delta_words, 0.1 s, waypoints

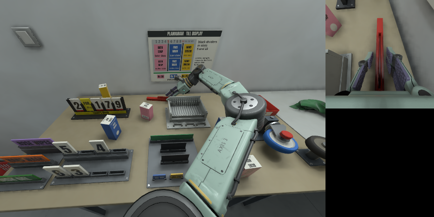R 43 422 614, -71 71 6, 9 0 100, 34. Base. Camera 453, 0 65 76, 100 0 0

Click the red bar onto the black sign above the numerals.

R down 1 tipaway 0 B500500500
